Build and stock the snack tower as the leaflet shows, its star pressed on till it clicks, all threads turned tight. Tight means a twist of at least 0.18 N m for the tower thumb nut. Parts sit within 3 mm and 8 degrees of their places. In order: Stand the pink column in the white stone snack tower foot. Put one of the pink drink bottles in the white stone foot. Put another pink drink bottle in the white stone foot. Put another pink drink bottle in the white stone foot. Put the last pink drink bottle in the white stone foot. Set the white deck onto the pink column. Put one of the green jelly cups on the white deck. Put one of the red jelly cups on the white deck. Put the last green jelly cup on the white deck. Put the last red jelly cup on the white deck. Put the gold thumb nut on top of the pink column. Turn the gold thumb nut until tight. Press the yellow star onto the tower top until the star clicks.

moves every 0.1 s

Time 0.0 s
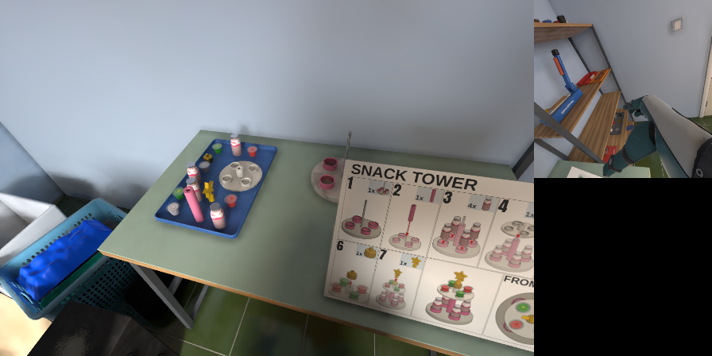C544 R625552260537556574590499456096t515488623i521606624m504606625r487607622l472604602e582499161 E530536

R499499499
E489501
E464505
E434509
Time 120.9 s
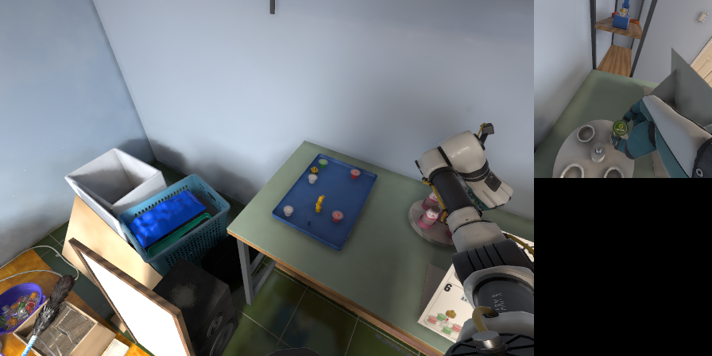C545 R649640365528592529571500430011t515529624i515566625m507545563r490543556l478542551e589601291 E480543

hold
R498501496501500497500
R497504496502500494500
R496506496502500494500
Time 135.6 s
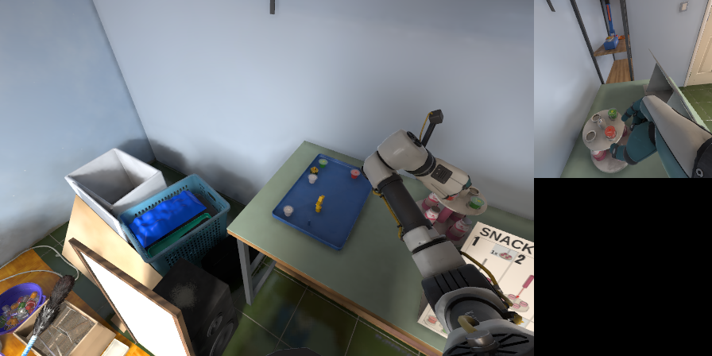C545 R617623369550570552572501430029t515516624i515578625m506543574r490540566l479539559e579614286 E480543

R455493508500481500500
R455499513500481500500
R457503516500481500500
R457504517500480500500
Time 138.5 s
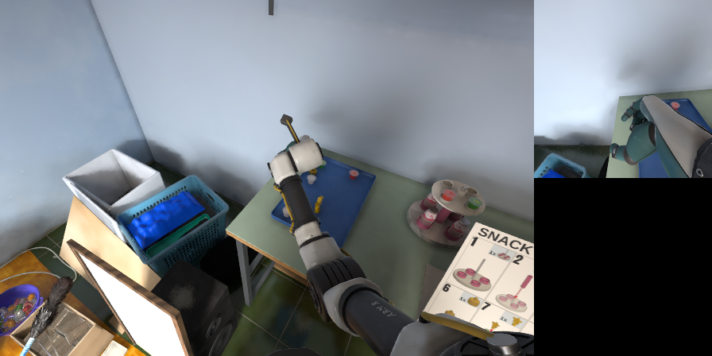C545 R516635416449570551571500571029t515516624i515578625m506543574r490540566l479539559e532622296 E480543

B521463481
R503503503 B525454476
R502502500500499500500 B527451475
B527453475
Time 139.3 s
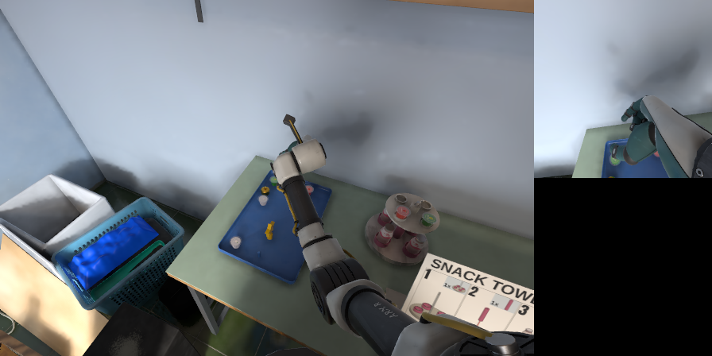C545 R517636415449569550570500571029t515516624i515578625m506543574r490540566l479539559e533622292 E480543

hold
hold
hold
hold
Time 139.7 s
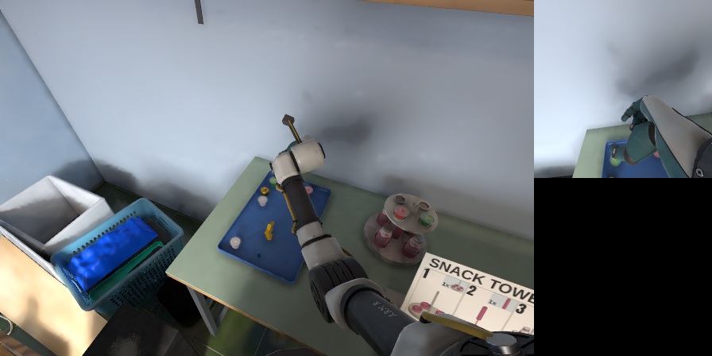C545 R517636416449570551570500571029t515516624i515578625m506543574r490540566l479539559e535622295 E480543

hold
hold
hold
hold
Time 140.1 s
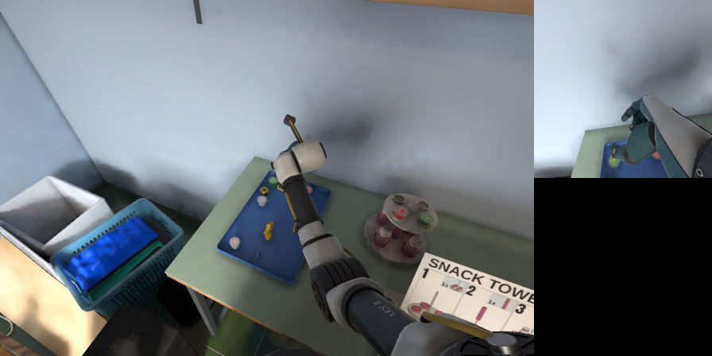C545 R517636416449570550570500571029t515516624i515578625m506543574r490540566l479539559e534621294 E480543

R499499498
R500505498e499503504
R501514498e499512505
R500523498e499520504
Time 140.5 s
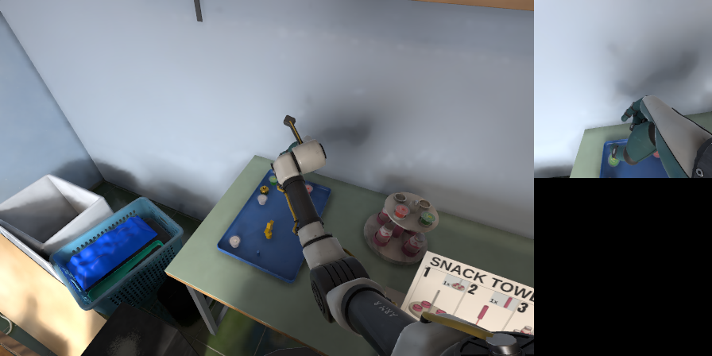C545 R518637416449570550570500571029t515516624i515578625m506543574r490540566l479539559e534622294 E480543

R500525499500500500500e499522504
R499523499e499521505
R499518498e499520505
R499515498e499520505
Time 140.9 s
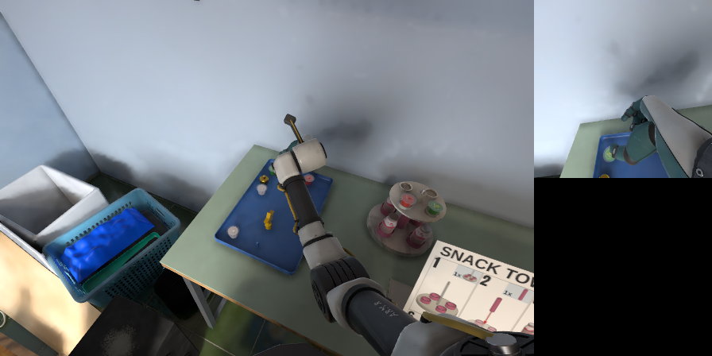C546 R519638413449570550570500571029t515516624i515578625m506543574r490540566l479539559e535622292 E480543

R500512498e499520506
R500504499e499514506
hold
hold
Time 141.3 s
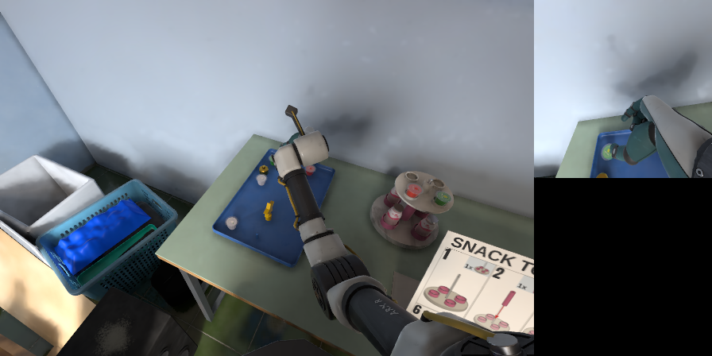C547 R520634411449570550570500571029t515516624i515578625m506543574r490540566l479539559e536622290 E480543

hold
hold
R504494495498496498500
R508488492496492495500
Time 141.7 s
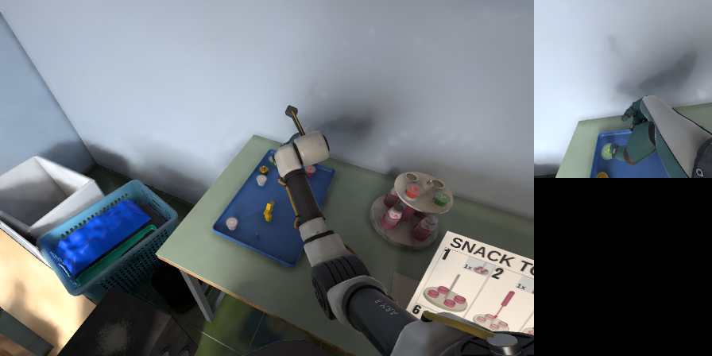C547 R520634411449571549569500572029t515516624i515578625m506543574r490540566l479539559e537622291 E480543

R507489493496491495500
R503496497496492495500
R496505503495491494500
R491513507495489493500
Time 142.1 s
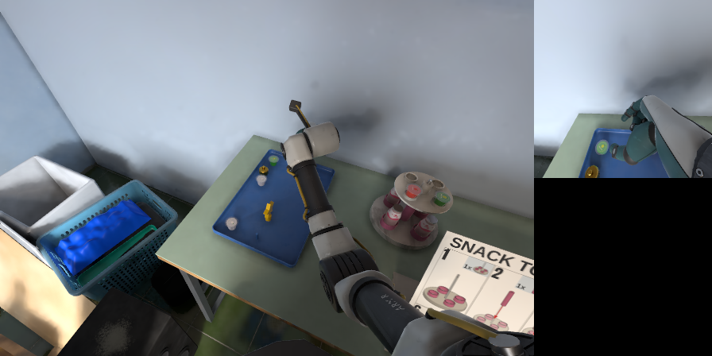C547 R521633410449578537559500581029t515516624i515578625m506543574r490540566l479539559e540620294 E480543

R488518509495487492500
R487520510495486490500
R487520509495486490500
R487520506495487490500
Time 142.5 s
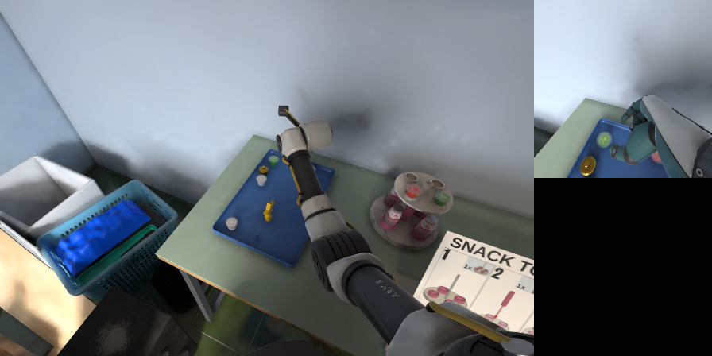C547 R516642414454586521542500591029t515516624i515578625m506543574r490540566l479539559e536614300 E480543

R489518504497489491500
R491514502498491493500
R496508500499495496500
hold
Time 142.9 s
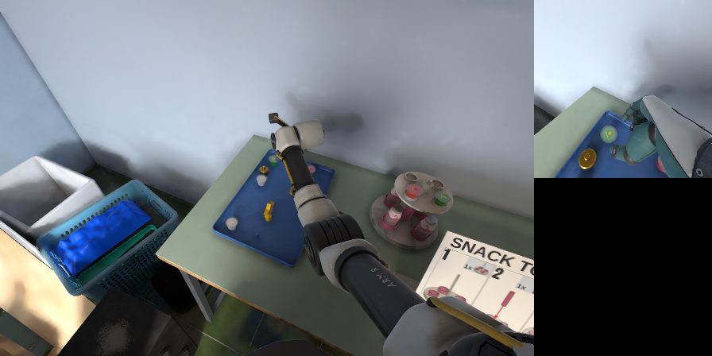C547 R513649415461591512529500596029t515516624i515578625m506543574r490540566l479539559e532608304 E480543

hold
R499498498500500500500
R499498498
hold
hold
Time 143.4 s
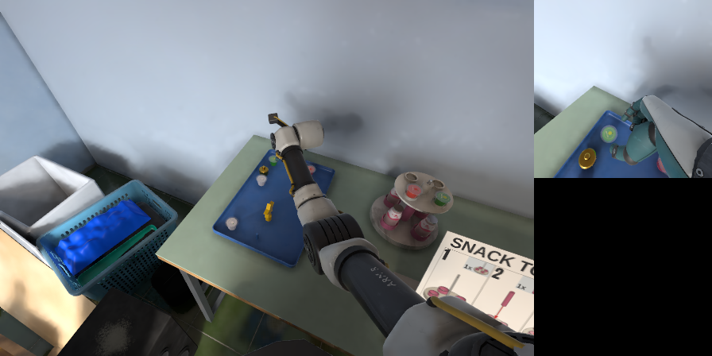C547 R513649415461591512529500596029t515516624i515578625m506543574r490540566l479539559e532608304 E480543

hold
hold
R500497497
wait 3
R495510499
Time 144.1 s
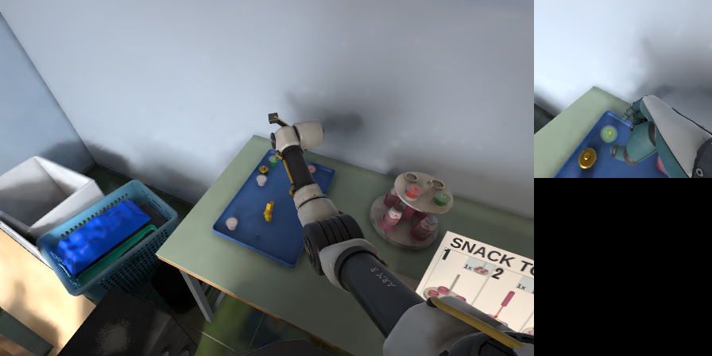C547 R513649415461591512529500596029t515516624i515578625m506543574r490540566l479539559e532608304 E480543

R490522500
R487526501
R490522501
R494512499
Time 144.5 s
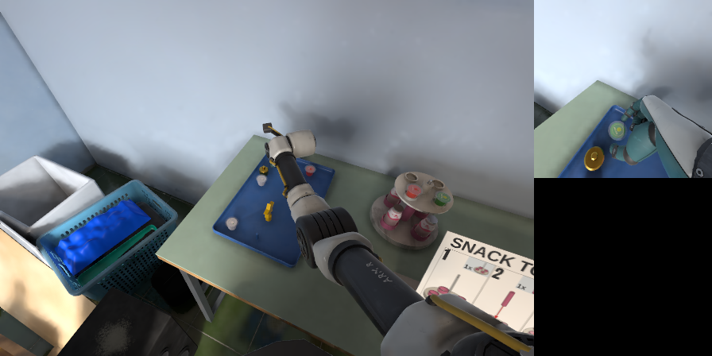C547 R509659417461591511529500596029t515516624i515578625m506543574r490540566l479539559e528605307 E480543

hold
hold
hold
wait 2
Rt500505500i500496500
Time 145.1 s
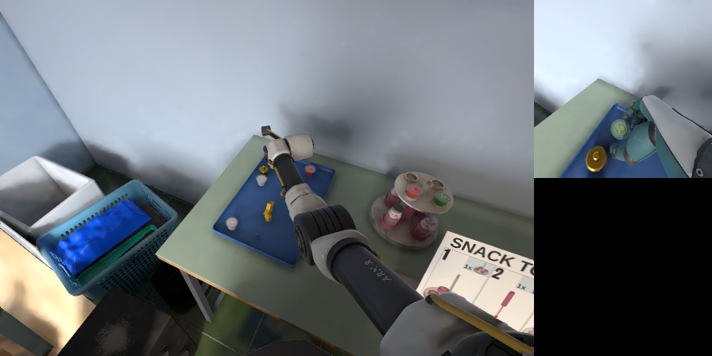C547 R508660417461591512529500596029t515516624i515578625m506543574r490540566l479539559e527604307 E480543

hold
Ri500496500
Rt500504500i500496500
Rt500504500i500496500
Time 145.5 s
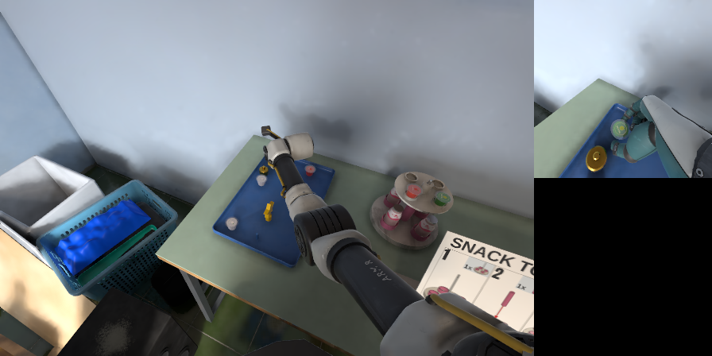C547 R508660417461591512529500596021t515522624i515572625m506543574r490540566l479539559e527604307 E480543

Ri500496500
Rt500504500i500496500
Rt499504500i499496500
Rt499504500i499496500
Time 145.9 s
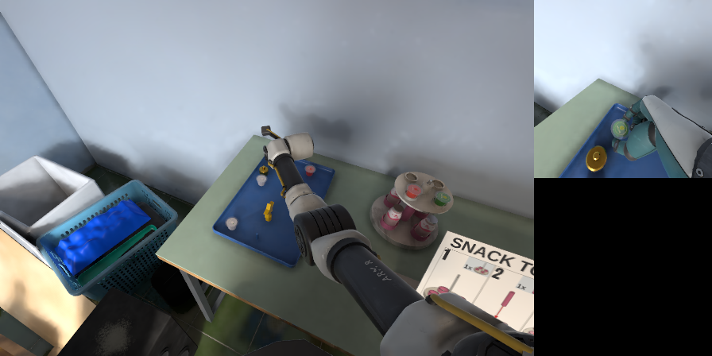C547 R508660417461591512529500596015t515526624i515568625m506543574r490540566l479539559e527604307 E480543

Rt500504500i500496500
Rt500501500i500499500
Rt501504499i501496499
Rt501508498i501492498m500500497r500500497l500500498
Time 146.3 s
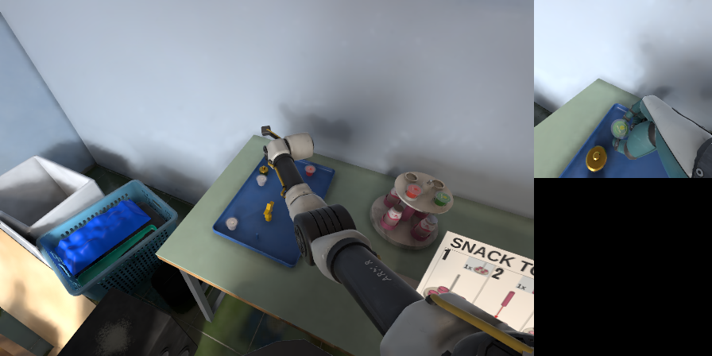C547 R508660417461591512529500596013t515528624i515567625m506543574r490540566l479539559e527604307 E480543

Rt501510497i501490497l501500497
R500492496i501489498m500500497r500500497
R500482496t501509498m500500497r500500497l501501497
R500475497m500500497r500500497
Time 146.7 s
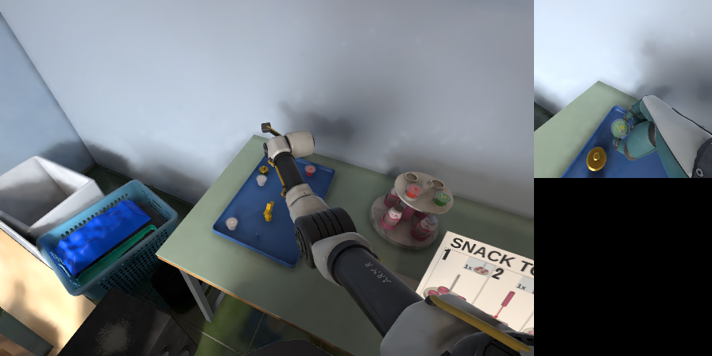C547 R508656417461591512529500596011t515528624i515566625m506543570r490540562l479540556e528605306 E480543

R500474497t501510498m500500497l500500498
R500481497i502490497m500500497r500500497l500500498
Rt501511497m500500497l500500498
R499496498i501490497m500500497r500501497l500501498
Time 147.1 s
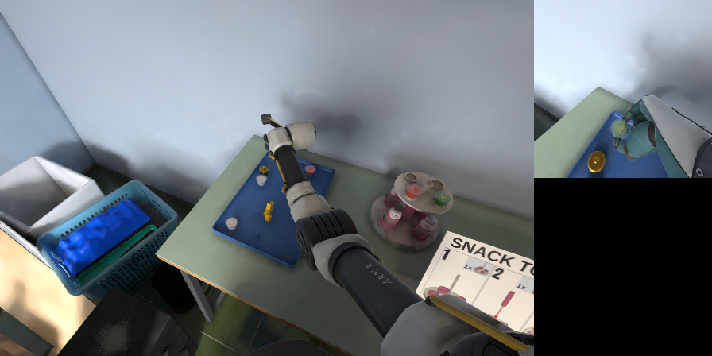C547 R509650417461591512529500596011t515528624i516565625m506544566r490540559l479540553e528606306 E480543

hold
Rm500501498l500501498
Rm500501498r500501499
hold
B496506496
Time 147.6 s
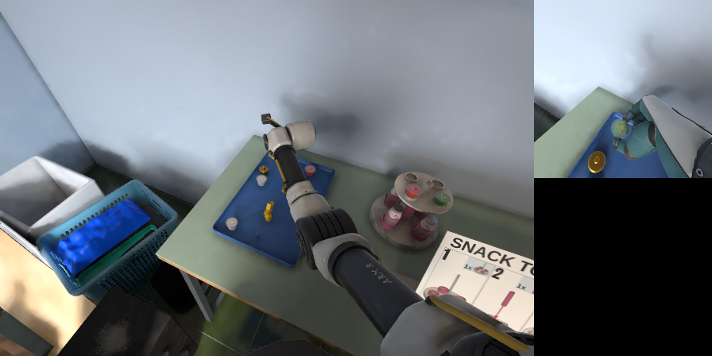C547 R508650417461591512529500596012t515529624i515566625m506545563r490541557l478541551e528606306 E480543

Rr499501499l500501500 B488516489
B480527482
B474535477
R499494493 B470540473
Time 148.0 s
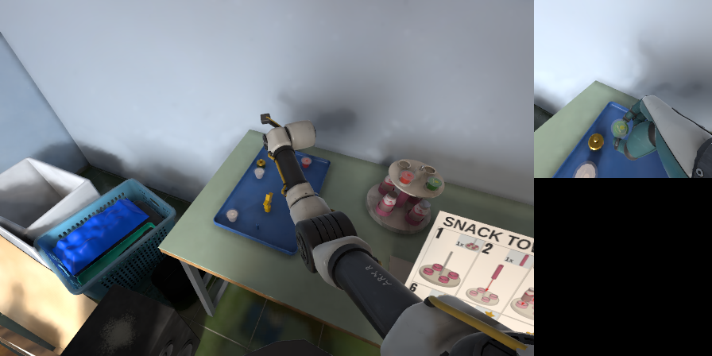C548 R508650415461591512529500596012t515529624i515566625m506545563r490542556l478542551e528607303 E480543

B469542471
B471539473
R502500500 B475535476
B480526483
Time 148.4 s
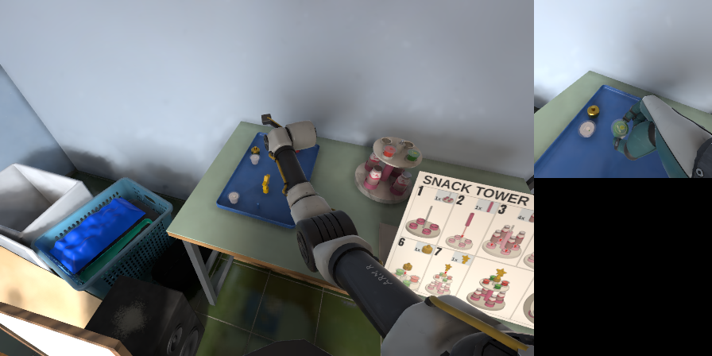C547 R508650417461591512529500596012t515529624i515566625m506545563r490542556l478542551e527607306 E480543

B487517489
hold
R499501500
hold
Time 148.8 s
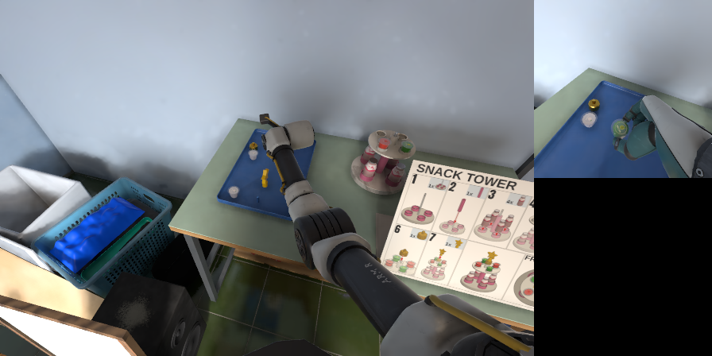C547 R507650417461591512529500596012t515529624i515566625m506545563r490542556l478542551e526606306 E480543

hold
hold
hold
hold
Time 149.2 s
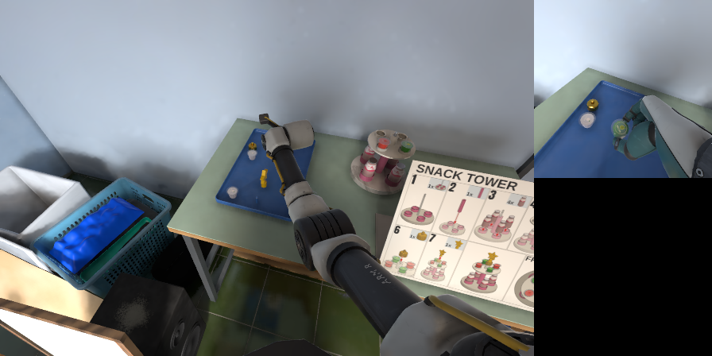C547 R506650416461591512529500596012t515529624i515566625m506545563r490542556l478542551e525606305 E480543

hold
hold
hold
R508487497
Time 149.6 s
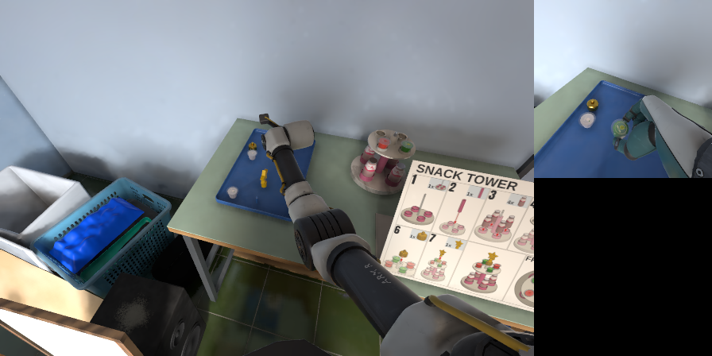C547 R506650416461591512529500596012t515529624i515566625m506545563r490542556l478542551e525606305 E480543

R517476497
R531471498
R541472498
R548474498500501500500
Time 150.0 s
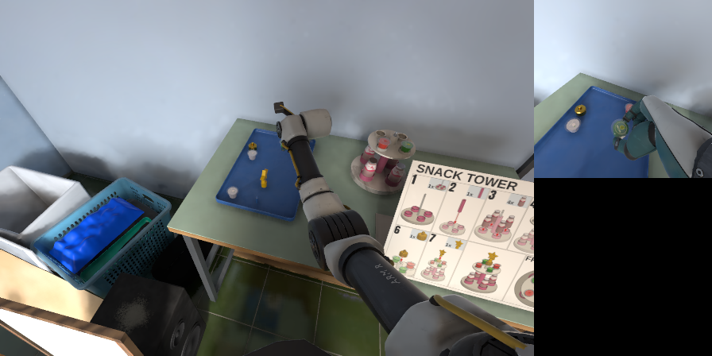C547 R519640416461591512529500596012t515529624i515566625m506545563r490542556l478542551e534607306 E480543

R550476497
R550477497
R551478497t500510498r500501499
R552480497
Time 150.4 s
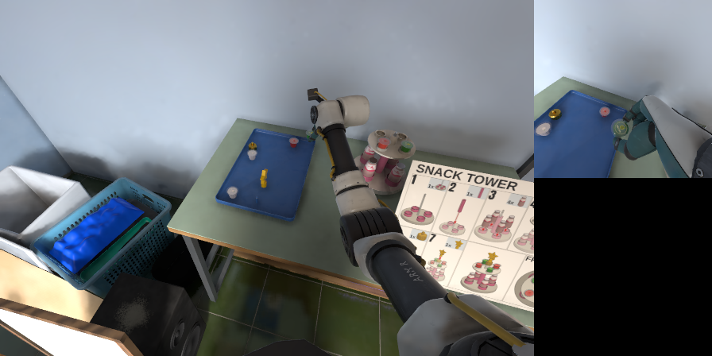C547 R540630416461591512530500595012t515529624i515566625m506545563r490542556l478542551e549605307 E480543

R552481497
R552482498
R552483497
R552485497500501500500
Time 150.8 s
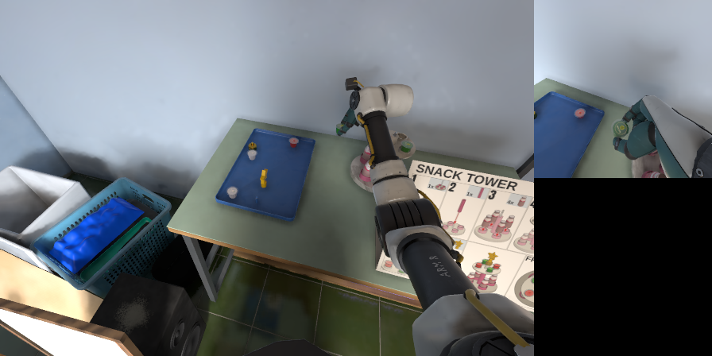C547 R562623416461591512530500595012t515528624i515566625m506545563r490543556l478542551e563599307 E480543

R553486496
R553489495
R552492494
R542499494
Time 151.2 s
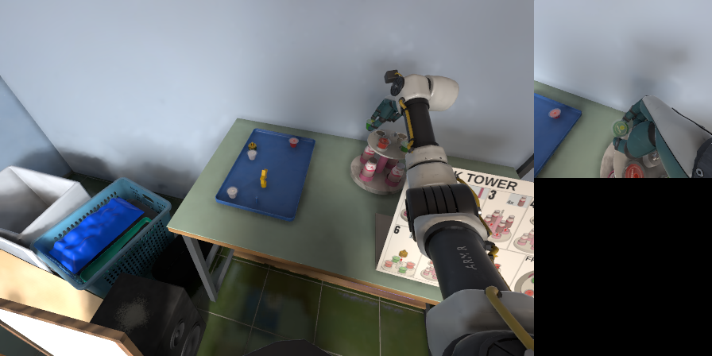C547 R585619416461591512530501595012t514528624i515566625m506545563r490543556l478542551e572589309 E480543

R529503495
R514503494
hold
R498499493
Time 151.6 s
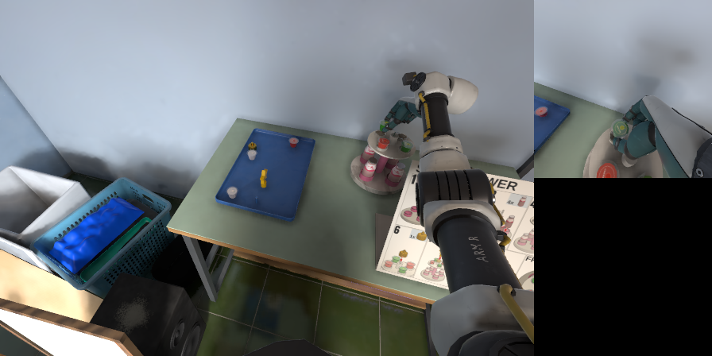C547 R594620416461591512530501595012t514528624i515566625m506545563r490543556l478542551e574583311 E480543

hold
hold
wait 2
R497501494501501501500
R496504494503501502500
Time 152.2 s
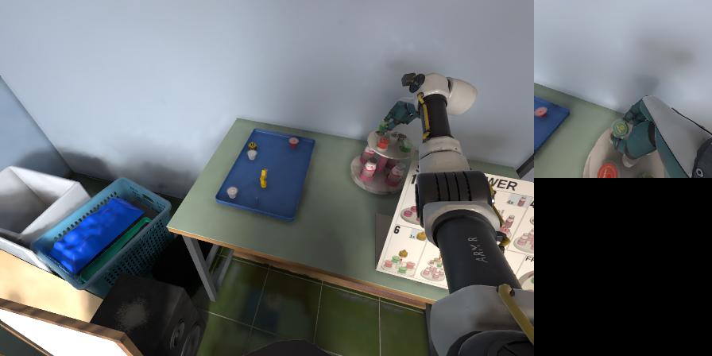C547 R593621416460591513531500595012t514528624i515566625m506545563r490543556l478542551e574584311 E480543

R496506493503500502500
R498506493502500501500
R498506494
R497505494
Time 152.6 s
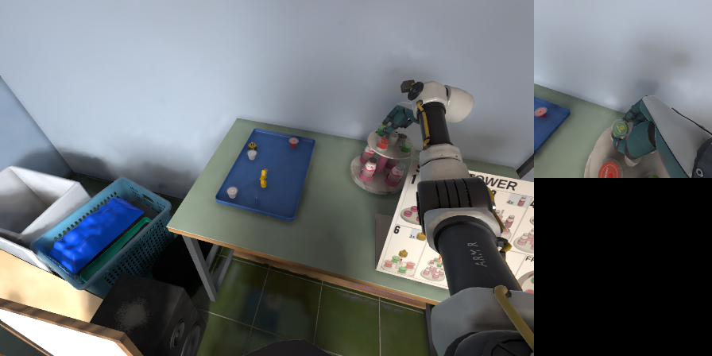C547 R593625416459590515531498595012t514528624i515566625m506545563r490543556l478542551e575586309 E480543

R497503493
hold
hold
R498498494
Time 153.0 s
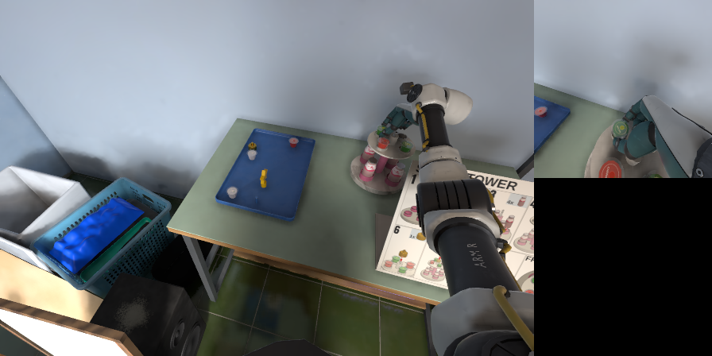C547 R593625416459590515531498595012t514528624i515566625m506545563r490543556l478542551e575587309 E480543

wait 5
R497499494
hold
hold
hold
Rt501505499i501495499
Rt500499500i500499500
Rt500498500i500502500
